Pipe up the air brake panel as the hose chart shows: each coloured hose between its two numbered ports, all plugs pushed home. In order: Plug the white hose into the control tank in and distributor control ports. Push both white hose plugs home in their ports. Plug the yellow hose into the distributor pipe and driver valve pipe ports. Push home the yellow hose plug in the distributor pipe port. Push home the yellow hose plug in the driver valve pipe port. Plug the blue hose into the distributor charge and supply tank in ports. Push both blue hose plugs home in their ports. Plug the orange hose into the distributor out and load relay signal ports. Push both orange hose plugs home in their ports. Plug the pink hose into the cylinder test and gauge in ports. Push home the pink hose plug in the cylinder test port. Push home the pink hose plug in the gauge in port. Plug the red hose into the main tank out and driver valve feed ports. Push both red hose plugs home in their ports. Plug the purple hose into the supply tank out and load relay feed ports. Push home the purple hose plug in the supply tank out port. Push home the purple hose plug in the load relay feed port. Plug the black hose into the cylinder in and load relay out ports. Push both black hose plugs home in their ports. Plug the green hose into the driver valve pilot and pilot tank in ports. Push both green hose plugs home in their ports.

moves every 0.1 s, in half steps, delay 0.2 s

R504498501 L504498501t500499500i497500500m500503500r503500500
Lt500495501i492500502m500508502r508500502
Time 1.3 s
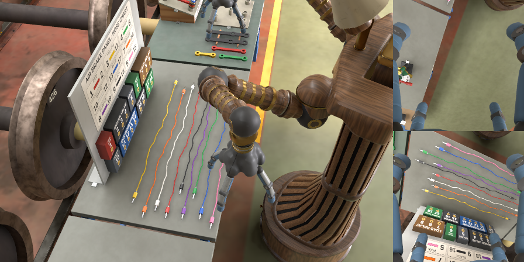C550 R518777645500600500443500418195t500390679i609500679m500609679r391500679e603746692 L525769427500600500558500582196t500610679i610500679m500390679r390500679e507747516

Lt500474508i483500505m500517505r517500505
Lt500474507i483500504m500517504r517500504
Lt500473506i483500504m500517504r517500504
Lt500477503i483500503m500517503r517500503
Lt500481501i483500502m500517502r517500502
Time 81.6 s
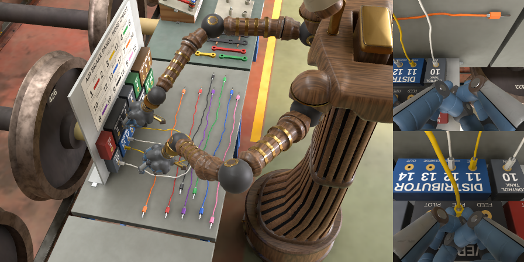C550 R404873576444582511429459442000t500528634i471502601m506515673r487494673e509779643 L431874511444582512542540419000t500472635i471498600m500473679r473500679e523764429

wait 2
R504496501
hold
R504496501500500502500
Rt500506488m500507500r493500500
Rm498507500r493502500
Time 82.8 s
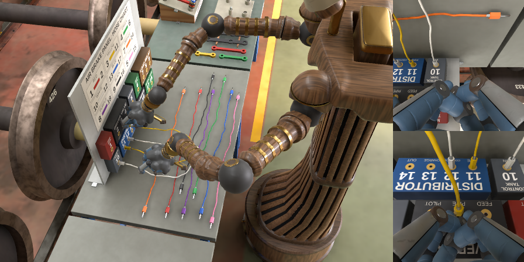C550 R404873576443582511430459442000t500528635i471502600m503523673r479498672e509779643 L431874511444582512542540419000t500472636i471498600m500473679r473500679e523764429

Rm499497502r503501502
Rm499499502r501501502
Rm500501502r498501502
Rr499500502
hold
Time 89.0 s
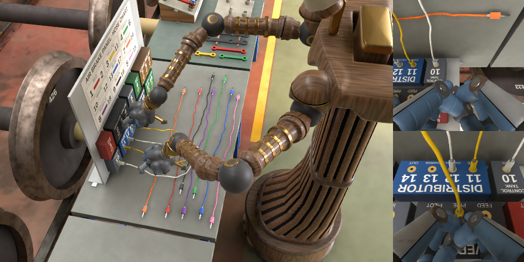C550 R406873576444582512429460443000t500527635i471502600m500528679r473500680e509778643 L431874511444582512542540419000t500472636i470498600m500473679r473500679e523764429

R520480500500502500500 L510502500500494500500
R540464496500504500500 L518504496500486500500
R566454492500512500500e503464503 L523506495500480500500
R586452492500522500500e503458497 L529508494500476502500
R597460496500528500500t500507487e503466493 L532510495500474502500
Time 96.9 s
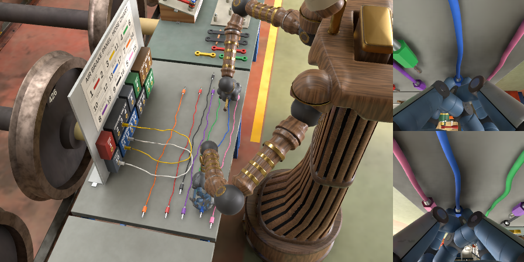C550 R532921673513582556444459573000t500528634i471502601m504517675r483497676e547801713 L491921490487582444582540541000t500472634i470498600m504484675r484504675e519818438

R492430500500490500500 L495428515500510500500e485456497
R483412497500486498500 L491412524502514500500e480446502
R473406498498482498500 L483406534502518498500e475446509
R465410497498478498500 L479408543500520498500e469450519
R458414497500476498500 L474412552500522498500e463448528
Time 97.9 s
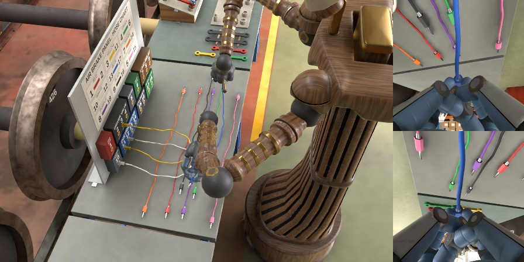C550 R518883671497584555424463554000t500528634i471502601m504516675r483496675e549767715 L481883508473583452591538515000t500472634i470498600m504484675r484504674e508793443

R450450494498466498500 L471448576502534498500e471446547
R452456494498464498500 L471456576503534497500e478466541
R453464492498464500500e522494518 L473464573503536497500
R457472491496464501500e529516529 L474472571503536497500
R458478493496464499500 L477478572502534498500
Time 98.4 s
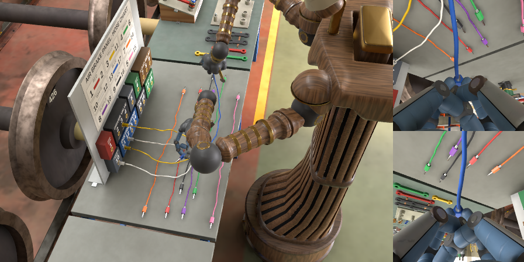C550 R502867669482585549410466527000t500528636i471502600m504516675r483496675e553752714 L472867530462585463593535486000t500472634i471498601m504484675r484504674e498775456

R458482493496464499500 L477482572502534498500
R458488493498464500500 L476488571503536497500
R457494491498464500500 L474492569504536499500e489514523
R453500492496464499500 L472500569504536499500
R452508494496464499500e508506507 L468510570503536497500
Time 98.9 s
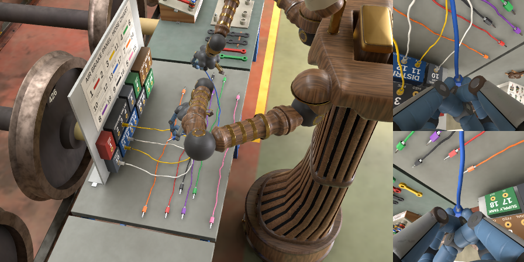C550 R489862666468587538406467495000t500528634i471502601m504516675r483496675e559751718 L464862551455587478584533456000t500472634i470498600m504484675r484504674e494772466

R446522495496464499500e499516504 L462522571503536497500
R442536496496466499500e491530504 L458536572503534497500
R440552496496470501500e482546502 L455552565503530497500
R440566498496474501500e475558499 L452566555504526499500
R441574502496478501500e470566494 L450576545504522499500
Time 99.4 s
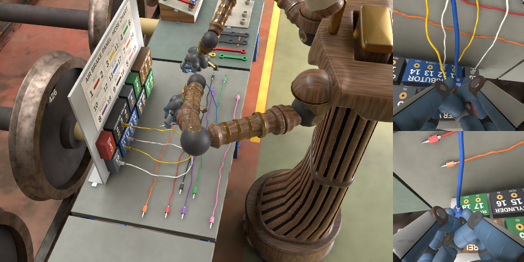C550 R474867664460589523412469465000t500528636i471502600m504516675r483496675e559754720 L454866572453588496565531431000t500472634i471498601m504484675r484504674e490776474

R444578504498484500500e467568491 L451580537504516499500
R444580504498488500500e464570485 L447580532504512501500
R440576505498488500500e461568478 L443578529504512501500
R433572510498490502500e459562472 L436572526502510500500
R431566511498494502500 L432566525502506500500
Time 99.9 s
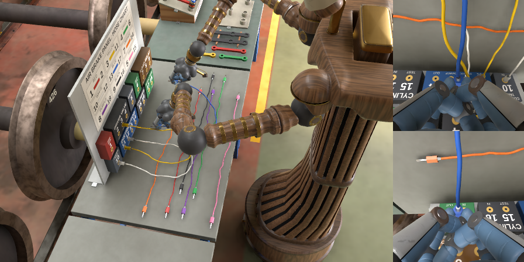C550 R456887665457589513420469449000t500528634i471502601m504516675r483496675e551770718 L439887586455589506552531421000t500472634i470498600m504484674r484504674e487790484

R437554509 L437554520502504502500e497540544
R445540510500498500500 L445540512e498530539
R461526508 L460528506e501526526
R474516503 L474518501e502520518
R488504501 L487508499
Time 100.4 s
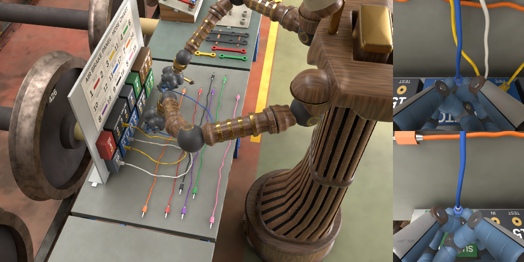C550 R437904668457590509423469444000t500528636i471502600m504516675r483496675e541783710 L421904593456589509547531418000t500472634i471498601m504484675r484504674e486800496

R500500498
hold
R503498497500500502500
hold
L502498498
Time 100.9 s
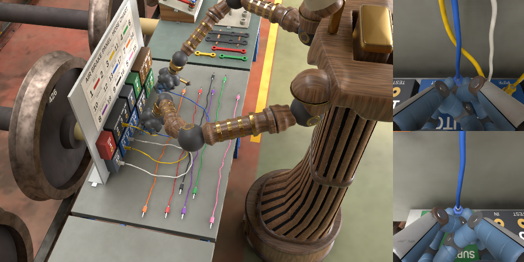C550 R433906669456590509423469444000t500528634i471502601m504516675r483496675e539786708 L417906593456589509547532418000t500472634i470498600m504484675r484504674e486802498

hold
hold
L502498498
R502498498 L501498496
hold
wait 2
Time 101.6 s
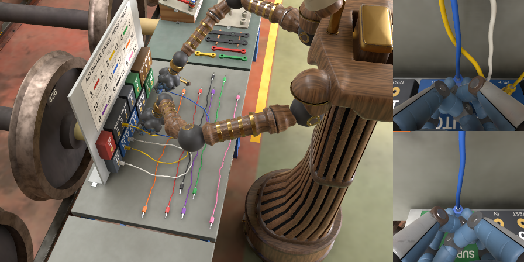C550 R433906669456589510423468444000t500528634i471502601m504516675r483496675e539786708 L417906593455589509547532418000t500472634i471498601m504484675r484504674e486802497

R498500498501502506500 L498498500501502506500
R494500499502502512500 L494500501502502512500
R492500500503500514500 L494502499502502512500
R490500500503500514500 L496502501502502512500
R493500497502500512500 L496500501502502512500
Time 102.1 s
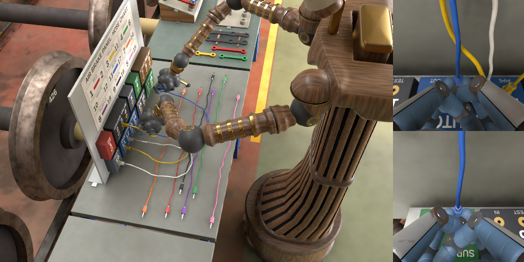C550 R432907669451587511425465444000t500528635i471502600m504516675r483496675e540787708 L415907593451586511545535418000t500472635i470498600m504484675r484504674e486803497

R496500499502500510500 L496500501502502510500
R494498501 L496500501
R492498502 L494500501
R490498500 L490498500
R490500500 L488498501e499498513
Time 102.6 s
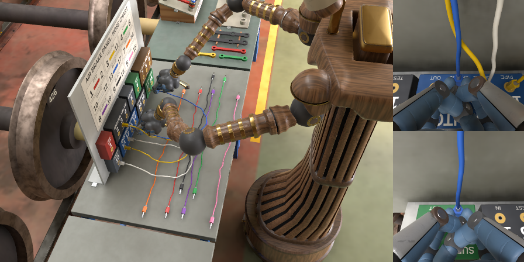C550 R429907669445582512428460444000t500528634i471502601m504516675r483496675e542792710 L413907594445582513541540418000t500472634i471498601m504484674r484504674e487805496

R488498502 L486496503e497498517
R486496503 L486496503e498504519
R486496503 L486496501e499504515
R484496503 L484496499e499504515
R486498503 L485498499e499504515
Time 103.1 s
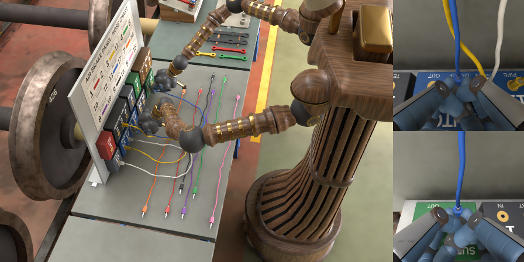C550 R425907670445582512428460444000t500528635i471502600m504515674r485494674e540792708 L410907595445583512541540418000t500472635i471498600m505485674r486506673e486805498

R491498504 L487498499
R494498501 L492496500
R498496498
R498496498 L498496500
R498498498 L498500500
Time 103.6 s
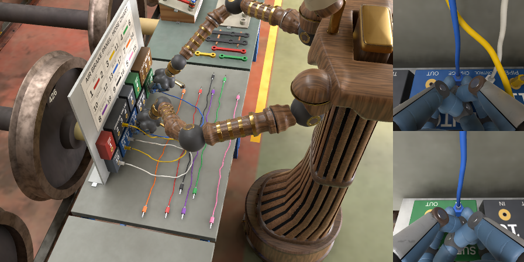C550 R423907670445582512428460444000t500528634i471502601m506514673r486493673e539792707 L407907595445583513541540418000t500472634i470498601m506486673r487507672e486805499

R498500498
R498502500 L498502498
R500500500 L500500498
R502498500 L502498498500500502500
R506498499e495502495 L505498497
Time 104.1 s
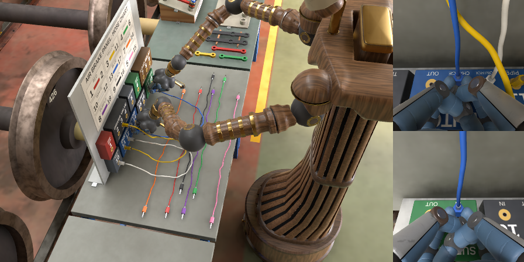C550 R423907670445582512428460444000t500528634i471502601m506514673r486493673e538793706 L407907595445583513541540418000t500472634i470498601m506486673r487507672e486805500

R509498496e495500495 L507498496
R507498496500502502500e497502497 L507498496
hold
R504498499500500500500
hold
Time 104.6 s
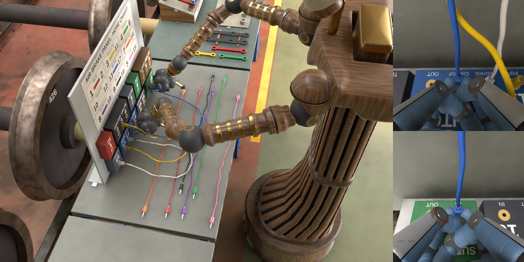C550 R424907670444582513428459444000t500528635i471502600m504515674r485495674e539792707 L408907595444582513540540418000t500472633i471498601m505485674r485505674e486805499

hold
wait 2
Lm499493500r493499500
Lm498493500r493498500
Lt500494488m498493500r493498500
Lm499493500r493499500
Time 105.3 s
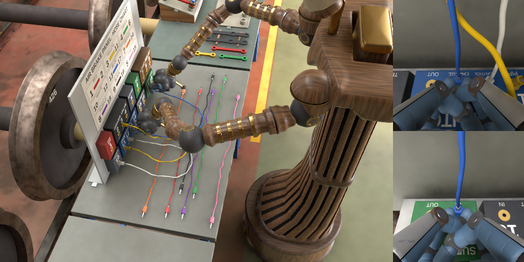C550 R424907670444582512428459444000t500528635i471502601m504515674r484495675e539792707 L408907595445582513540540418000t500472633i471498601m504483673r483504673e486805498

Lm499493502r493498502
Lm498497503r497498503
Lm498502502r503498502
Lm499504501r504499501
Lm499502502r502499502
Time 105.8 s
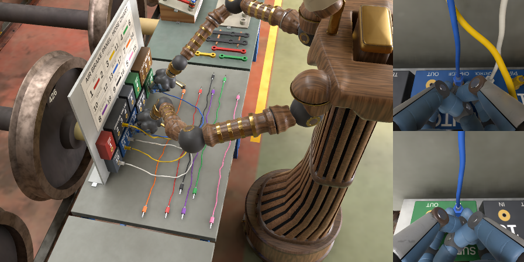C550 R424907670444582512428459444000t500528634i471502601m504515674r484495675e539792707 L408907595444582513540540418000t500472634i470498600m501473676r473501676e486805498

Lr499499503
Lm500499502
Lt500493486
Rm500507500r493500500
Lt500493487
Rm500507500r493500500
Rt500506489m499507500r493501500
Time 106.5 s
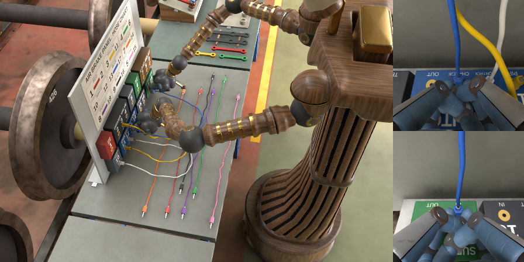C550 R424907670444582512428459444000t500528634i471502601m504518674r482495674e539792707 L408907595444582513540540418000t500472634i471498600m500475679r475500679e486805498

Rm498506502r494503502 Lt500494488
Rm497502503r498504503
Rm498497502r502503502
Rt500506488m498497501r503502501 Lt500493486
Rm499499502r501501502
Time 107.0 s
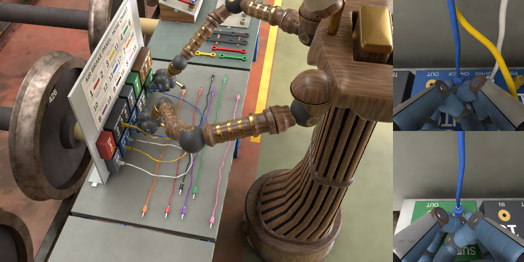C550 R424907670444582512428459444000t500528635i471502601m501526676r474498677e539792707 L408907595444582513540540418000t500473636i471499600m500475679r475500679e486805498

hold
Rt500506487m500501502
hold
Rt500507486
R505498497 L506498499
R522498495 L520500496502498502500
R536498494502498500500 L533502491e502502491
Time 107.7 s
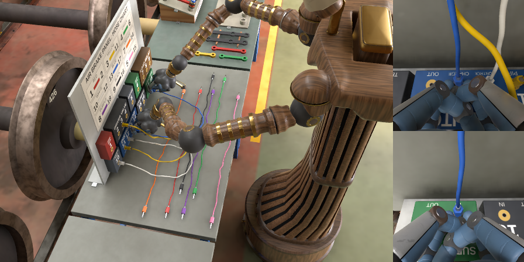C550 R424907670444582512428459444000t500528635i471502600m500525679r475500679e539792707 L409907595444582513540540418000t500472635i471498600m500475679r475500679e486805498

R538500494 L535502491500498500500e503502493
R531500493500498500500 L529500492500498500500e502504498
L518502496e502508500
R503498497
hold
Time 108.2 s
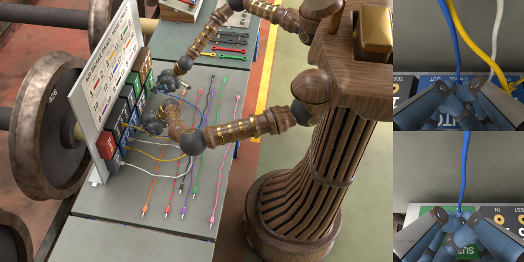C550 R432907669444582512429460443000t500528635i471502600m500525679r475500679e543791711 L416908593444582513542541419000t500472634i471498600m500475679r475500679e487806495

hold
Lm500507500r507500500
Lm500509499
Lm500510498r507500500
L502498498m500512495r507500499
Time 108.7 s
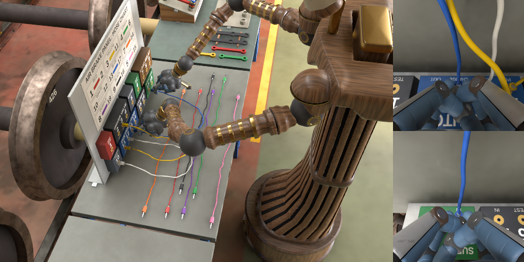C550 R432907669444582512429460443000t500528634i471502600m500525679r475500679e543791711 L416908593444582512542541419000t500472635i470498600m500478679r478500679e487806495

Lm500512494r507500499
Lm500512494r507500499
Lm499512494r506500499
Lt500493487
hold
Lm499512494
hold
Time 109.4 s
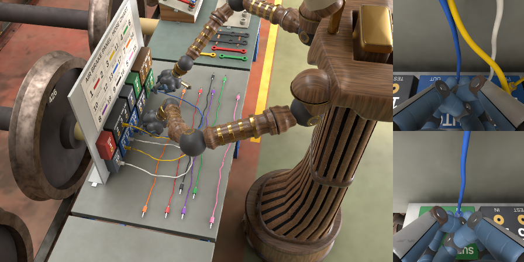C550 R432907669444582512429460443000t500528635i471502600m500525679r475500679e543791711 L416908593444582512542541419000t500473635i470499601m501485677r485500681e487806495

hold
Rm500493500r507500500
Rm500491498 Lm499512494r505500498
Rm500490497r507500500
Rm500488495r507500499 Lt500493486m499512494
Rm500489495r507500499
Rm500489495r507500499
Rm500489495r506500499 Lt500493487
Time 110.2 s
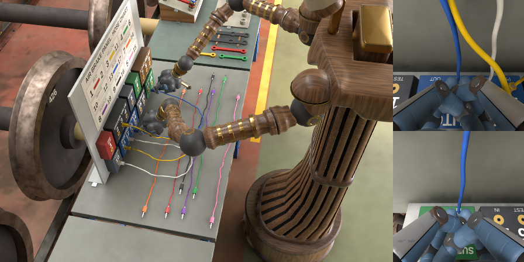C550 R432907669444582512429460443000t500528635i471502600m500516677r483500679e543791711 L416908593444582512542541419000t500473634i471499601m501486677r486500681e487806495

Rm499489495r505500499
Rm499488494 Lt500493488
Rt500507487
hold
Lm499513493
hold
R496498499 L496498499t500493486
R488498502 L488498501
R482498504m499488494r503501499 L484496501
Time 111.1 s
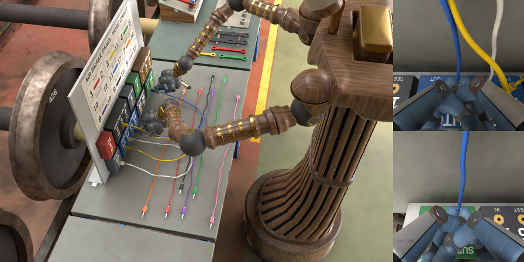C550 R432907669444582512429460443000t500527635i471501600m501514677r487500680e543791711 L416908593444582512542541419000t500473634i471499601m501486678r486500681e487806495

R480496504t500507487 L482496502t500493487r505498498
R481494506t500507487m496489495r500505501 L478496503r505495498
R479494508t500507486r498511502 L478494501t500493489m494511495r504491499
R480496510t500507487r494511504 L478494501t500493488r501489501
R478496511t500508488r490511506 L475496499t500493486r496489503
